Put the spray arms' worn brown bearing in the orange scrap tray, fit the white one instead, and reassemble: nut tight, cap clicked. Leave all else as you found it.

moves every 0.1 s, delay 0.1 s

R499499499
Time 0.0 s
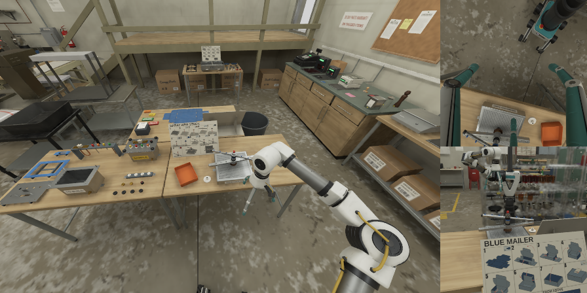C543 R542675337500600500401500512175t500404700i583548700m417548700e605617276

R502497492t500506500i495497500m505497500
R507494481t500512500i490494500m510494500
R512490468t500512500i490494500m510494500
R517487456t500511500i491495500m509495500
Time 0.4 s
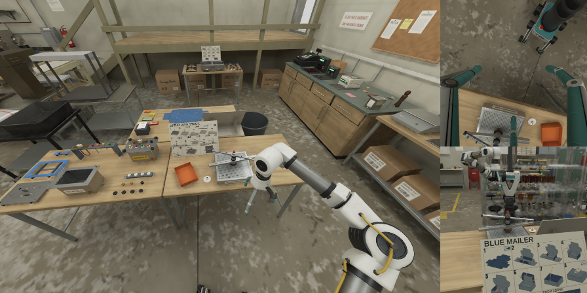C543 R544674332500600500401500512156t500416700i573542700m427542700e609617273

R518486455t500511500i490495500m510495500
R516488460t500511500i491495500m509495500
R510491472t500511500i491495500m509495500
R505495484t500511500i491494500m509494500
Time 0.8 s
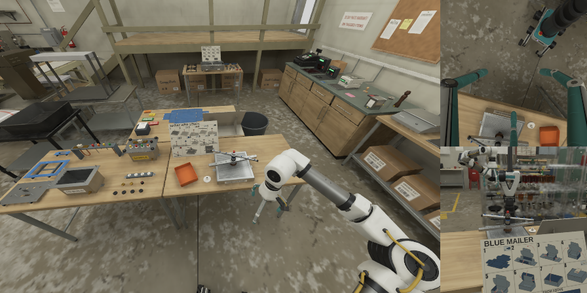C543 R549670320500600501401499512129t500430700i562536700m438536700e616617265

Rt500511500i491494500m509494500
Rt500511500i490494500m510494500
Rt500511500i490495500m510495500
Rt500511500i490495500m510495500
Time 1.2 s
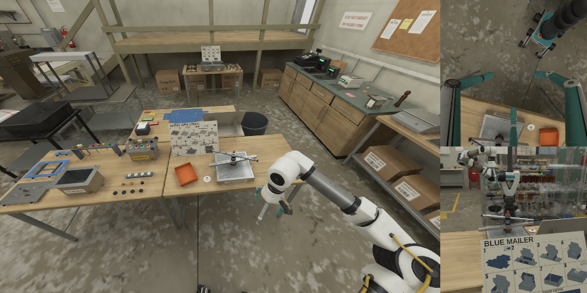C543 R550670318500600500401500512099t500445700i549528700m451528700e617617263

Rt500512500i490494500m510494500
Rt500512500i490494500m510494500
Rt500512500i490494500m510494500
R498498499t500512500i489494500m511494500
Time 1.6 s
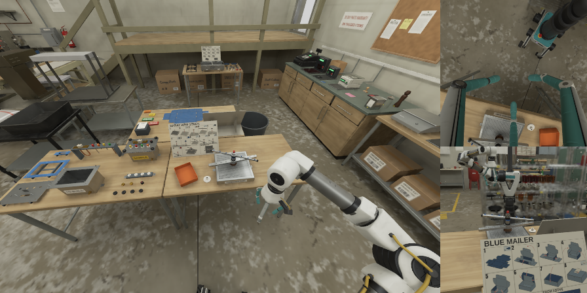C543 R550670318500600500401500512069t500461700i536521700m464521700e617617264

Rt500513500i489494500m511494500
Rt500512500i489494500m511494500
R498498498t500506500i490494500m510494500
Rt500503500i495497500m505497500
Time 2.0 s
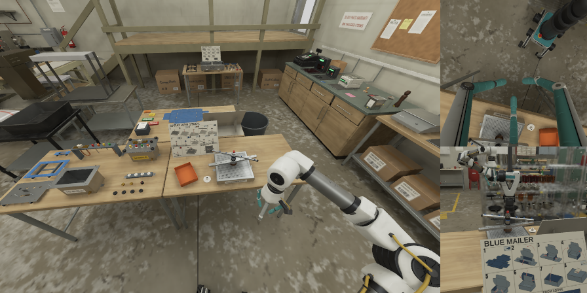C543 R550670318500600500401500512038t500476700i522513700m478513700e617617264

Rt500505499i495497499m505497499
Rt500501500i499499500m501499500
hold
B505500501
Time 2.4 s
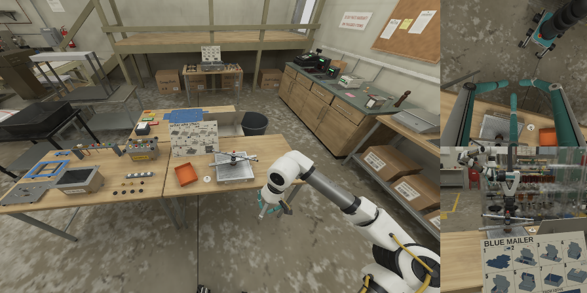C543 R550670318500600500401500512031t500478700i519511700m481511700e617617264

B514500504
B523500506
B532500509
B540500511
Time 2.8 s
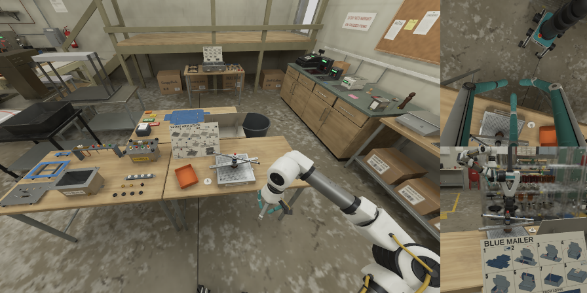C543 R550670319500600500401500512032t500477700i519511700m481511700e617617262

R498499500 B547500513
B554500514
B559500516
B563501517
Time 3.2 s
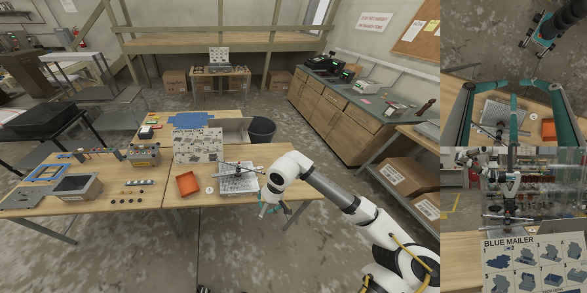C543 R550670318500600500401500512032t500477700i519511700m481511700e616617260

B567501518
B569501519
B569500519
B568500518
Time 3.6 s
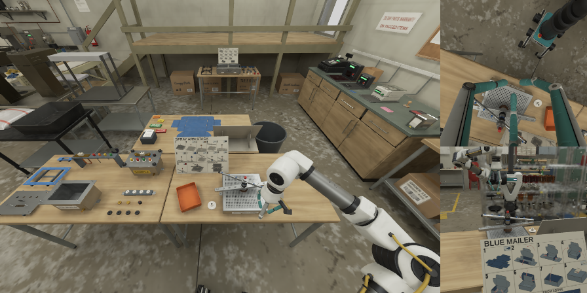C543 R550670318500600500401500512032t500477700i519511700m481511700e617617264

B566500518
B562501518
B558501516
B553500514
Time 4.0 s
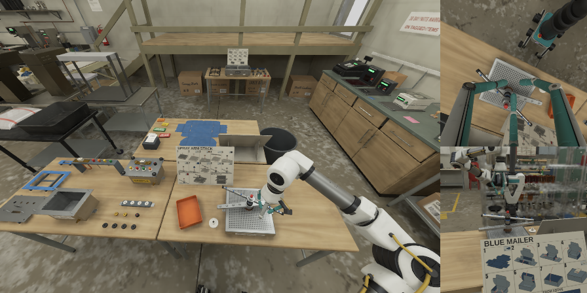C543 R550670318500600500401500512032t500477700i519511700m481511700e616617263

B546500513
B539500511
B531500508
B522500506
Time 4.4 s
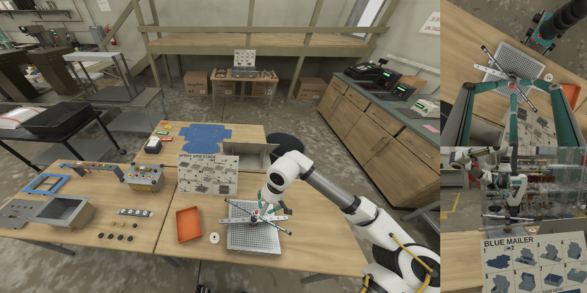C543 R550670318500600500401500512032t500477700i519511700m481511700e617617263

B513500504
hold
hold
hold
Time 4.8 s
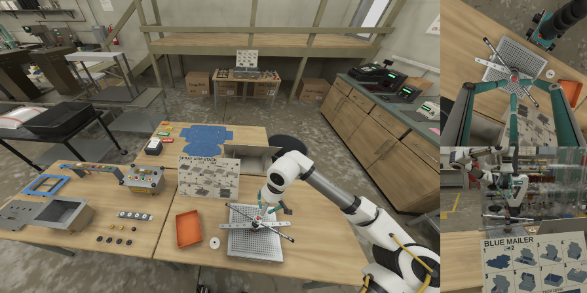C543 R550669318500600500401500512032t500477700i519511700m481511700e617617263

hold
hold
hold
R497510502
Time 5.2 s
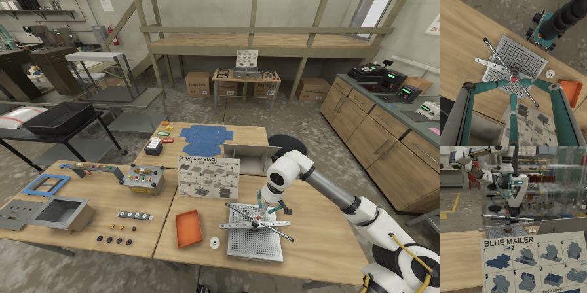C543 R550670318500600500401500512032t500477700i519511700m481511700e617617264

R495522505
R494533507
R494537507
R495539505
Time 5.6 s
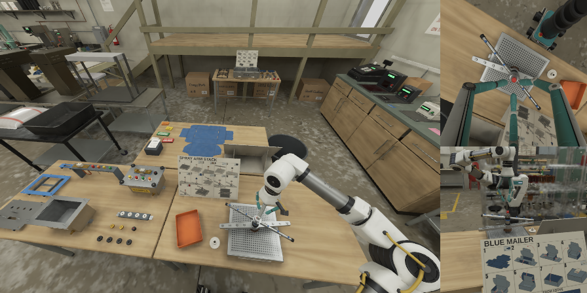C543 R549678320500600500401500512032t500477700i519511700m481511700e617621266

R496539503
R497535501
R498528500
R498522499
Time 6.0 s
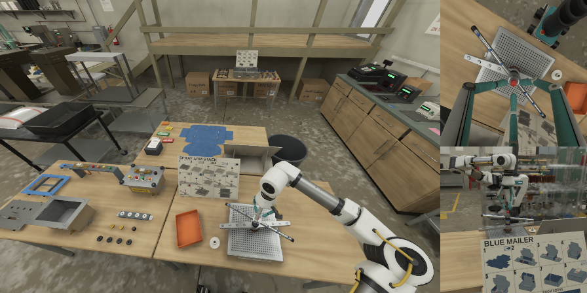C543 R548690321500600500401500512032t500477700i519511700m481511700e618625268

R499516499
R499511499
hold
hold
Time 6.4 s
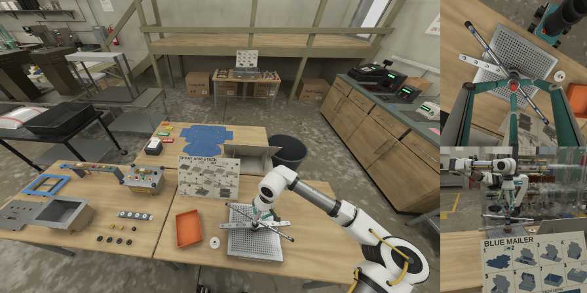C543 R548695321500600500401500512032t500477700i519511700m481511700e619627268

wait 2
R498499498t500506500i495497500m505497500
hold
Rt500506500i495497500m505497500
Rt500506500i495497500m505497500
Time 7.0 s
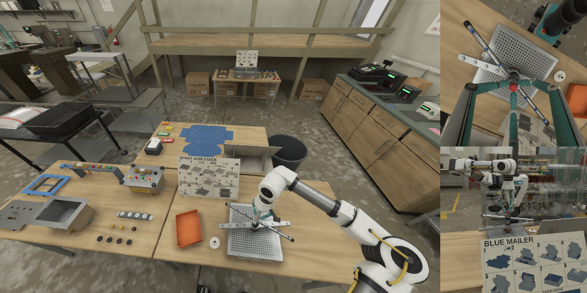C543 R548695321500600500401500512021t500483700i515508700m485509700e619627268

R499499499t500506500i495497500m505497500
Rt500501500i495497500m505497500
Ri499499499m501500499
Rt500510497i490494496m510494496
Rt500518493i481489491m519489491
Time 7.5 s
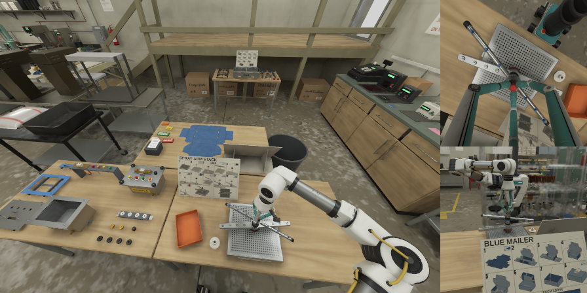C543 R548695321500600500401500512011t500488700i509506699m490507699e619627268

Rt500524490i474485487m526484487
Rt500522491
Ri477484488m525483487
Rm525482487
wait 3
R498497499
R498495499
R498494500e500495497
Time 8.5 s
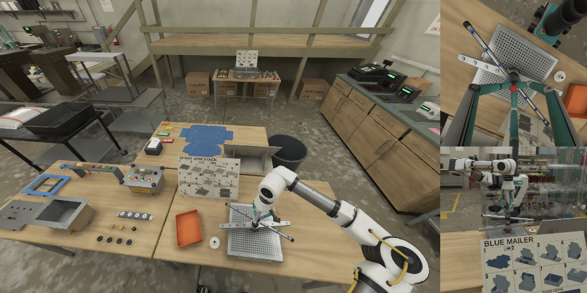C543 R548695321500600500401500512010t500488699i508506699m491507699e619627268

R498493500i477484488m524481487e500495497
R498492499e500497498
hold
R499497499
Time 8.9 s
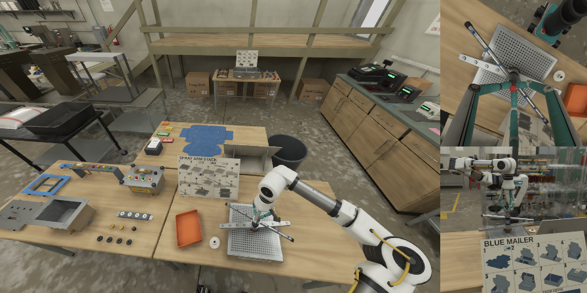C543 R548693321500600500401500512009t500488699i508505699m491507699e618626268

R499497499
R499496499
R499496499
Ri478484489m523480487
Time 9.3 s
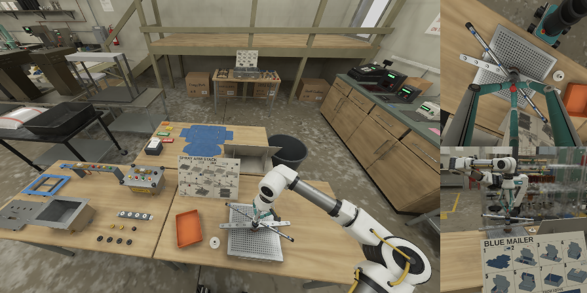C543 R548693321500600500401500512009t500488699i508505699m491507699e618626268

R499497499
hold
hold
hold
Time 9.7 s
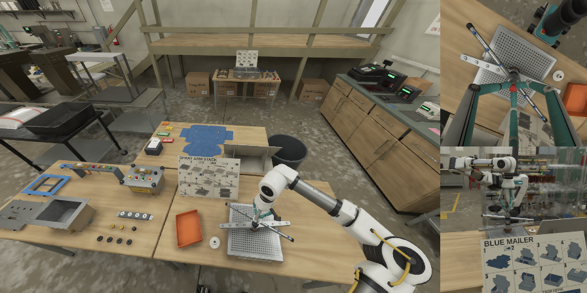C543 R548692321500600500401500512009t500488699i508505699m490506699e618626268

R500491499t500520492i480485490m522481488
R503483500t500518494i482486492m519482490
R518478503500501500500t500517494i484488493m518483491
R536479506500502500500t500516494i486489493m517485491
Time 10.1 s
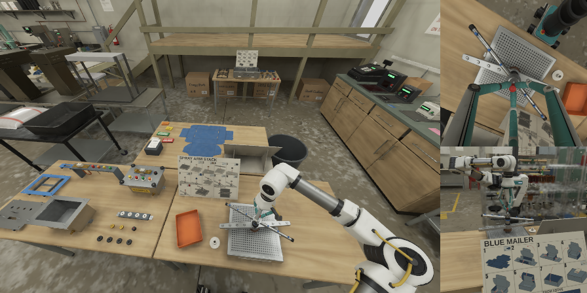C543 R550689322500600500401500512010t500487699i508505699m489505699e619625267

R553485509500503500500i487489494m517486492
R563492511t500516495i488489494m516486492
R567496512500502499500t500515495i488490494e521513475
R568498513500503499500i489490495m515487493e519511475
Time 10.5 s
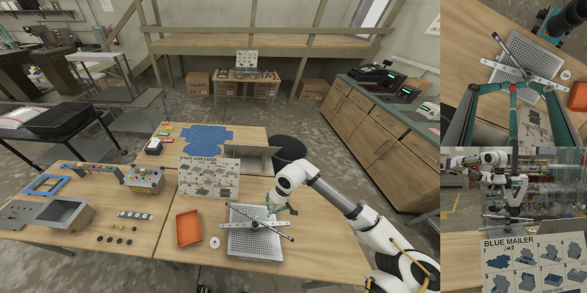C543 R571685326499600500401499515010t500487700i508504699m489505699e626628259

R569499513
R569499512500503499500i489491495
R569499512
R569499512500502499500
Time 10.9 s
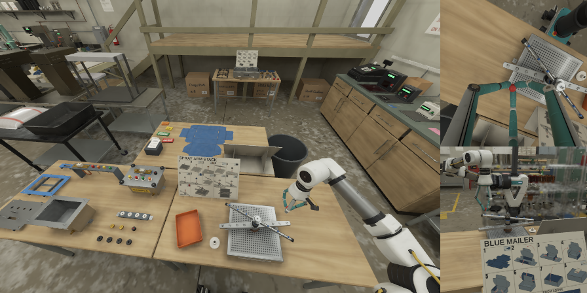C543 R590685330499600499402499518010t500487700i509504699m489505699e630631253

R568502513501503499500
R568506512501504499500
R566515511
R562525511500503499500e505512496
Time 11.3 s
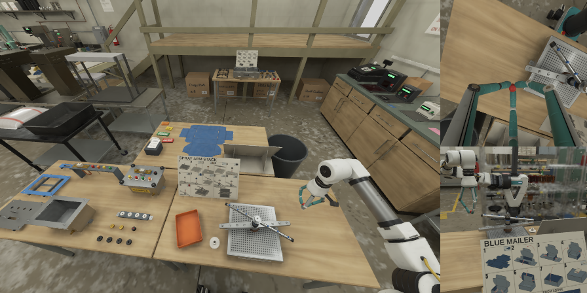C543 R615688335499600500402499521010t500487700i509504699m489505699e633635250

R553538509500503499500e505514498
R543549507500503499500
R531558505501503499500
R520564503501503499500i489492495
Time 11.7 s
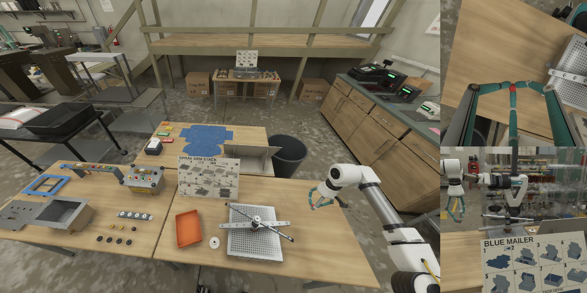C543 R629704338499600499403499525010t500487700i509504699m489505699e634640249

R510568501
R504569500501502499500
R501568499501502499500
R500564499501503500500e502520502
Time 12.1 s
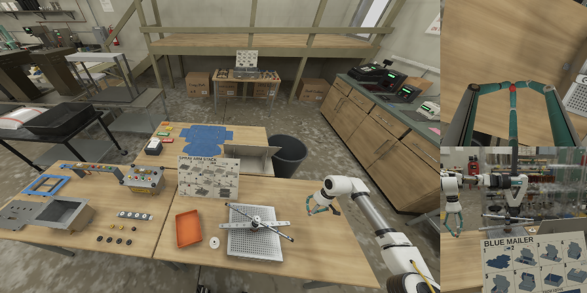C543 R631727338500600500404500527010t500487700i509504699m489505699e636648248

R498555498
R498544499
R498531499
R499521499
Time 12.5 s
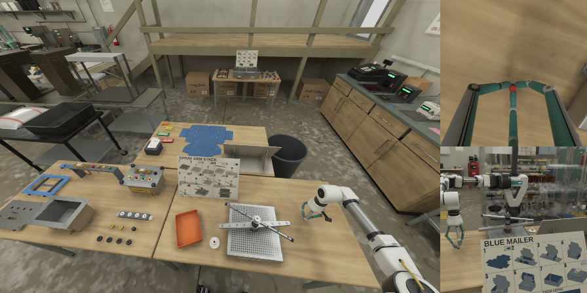C543 R631741338500600500404500528010t500487700i509504699m489505699e636653249

R499512499
Rt499515495i490493496
hold
hold
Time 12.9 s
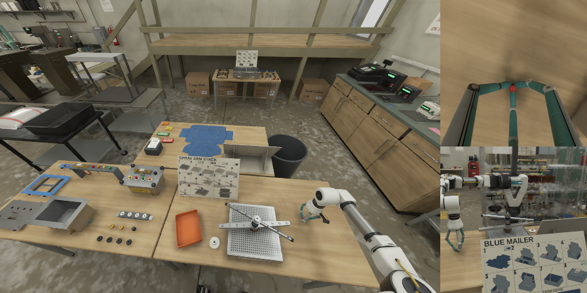C543 R631743338500600500404500528011t500487699i509504699m489505699e636654250

Rt500511497i492494497m511490495
Rt500504499i497498499m504497499
Rt500499500i501500500m499500500
Rt500499500i501500500m499501500
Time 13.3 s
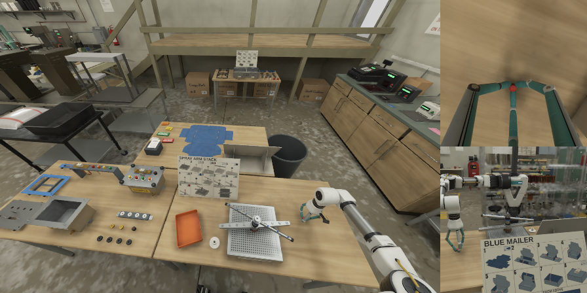C543 R631743338500600500404500528012t500486700i510505700m489506700e636654250

Rt500498500i501501500m498501500
R499500498t500497500i502501500m498501500
Rt500494500i507504500m495503500
Rt500490500i511506500m491505500
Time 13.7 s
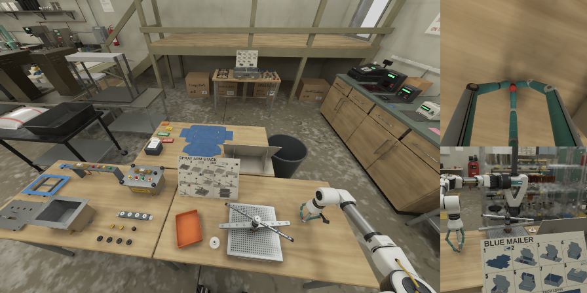C543 R631743338500600500404500528018t500483699i512506699m487507699e636654250

Rt500490500i511507500m491506500
Rt500492500i508506500m493505500
R499497499
R499485499t500499500i500501500m500501500
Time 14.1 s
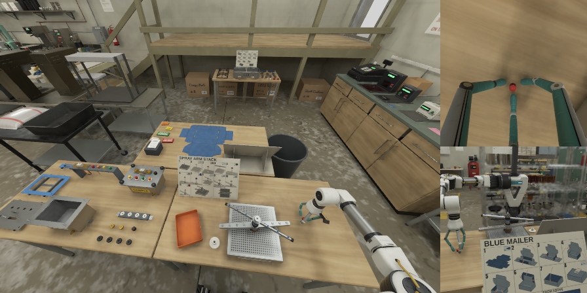C543 R631743338500600500404500528040t500473699i523513699m478513699e636654250

R499472499t500506499i492495499m508496499
R498463499t500512497i486491496m514492496
R498464499t500500501i501500501m499500501
R498474499t500497502i502501502m497501502
